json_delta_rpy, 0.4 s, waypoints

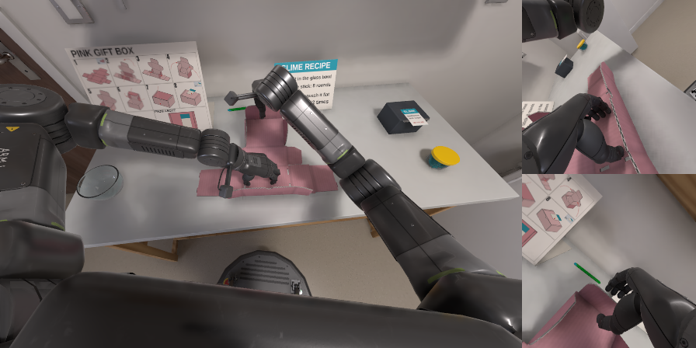R 602 66 938, 27 4 -96, 92 30 26, 45, tips 15 17 124, 21 77 125, 4 77 125, -12 78 122, -28 79 109. L 383 44 818, 11 1 -99, -22 98 -1, 65, tips 15 -7 124, 21 -87 125, 4 -87 125, -12 -88 121, -27 -90 109. Base. Head 6 54. Camera 100 9 1325, 53 6 -85, 10 -99 -1

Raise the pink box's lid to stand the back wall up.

{"right": {"position": {"x": 11.4, "y": 2.7, "z": -39.5}, "grip": 0.34, "thumb": {"thumb_x": 0.1, "thumb_y": 5.9, "thumb_z": 0.0}, "index": {"index_x": 0.0, "index_y": -8.1, "index_z": 0.0}, "middle": {"middle_x": 0.0, "middle_y": -8.1, "middle_z": 0.0}, "ring": {"ring_x": 0.0, "ring_y": -9.0, "ring_z": 0.0}, "little": {"little_x": -0.1, "little_y": -10.0, "little_z": 0.0}}, "left": {"position": {"x": -1.7, "y": 4.4, "z": -16.9}, "rotation": {"roll": 0.4, "pitch": 0.4, "yaw": 0.3}, "grip": 0.52, "thumb": {"thumb_x": 5.1, "thumb_y": -14.1, "thumb_z": 0.0}, "index": {"index_x": -0.1, "index_y": 11.4, "index_z": -0.3}, "middle": {"middle_x": 0.0, "middle_y": -0.1, "middle_z": 0.0}, "ring": {"ring_x": 0.0, "ring_y": 0.2, "ring_z": 0.0}, "little": {"little_x": 0.1, "little_y": 0.0, "little_z": 0.3}}, "base": {"forward": 0.0, "left": 0.1, "turn_left": 0.0}}
